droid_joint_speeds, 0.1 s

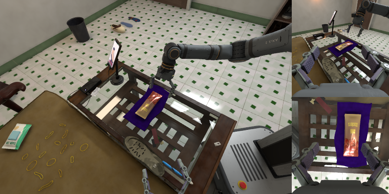R joints 12 39 88 58 -84 -48, 536 -362 150, 29 31 -91, 74 -67 0, 106. L joints 34 2 55 88 -85 91, 607 8 257, 10 -99 -7, -99 -11 4, 106. Torso joints 468. Camera 640 84 773, -3 -57 -82, -99 14 -6

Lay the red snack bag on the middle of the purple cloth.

[0.00, 0.03, 0.00, 0.03, 0.00, 0.00, 0.00, 0.00, 0.00, 0.01, 0.00, 0.00, 0.00, 0.00, 0.000]
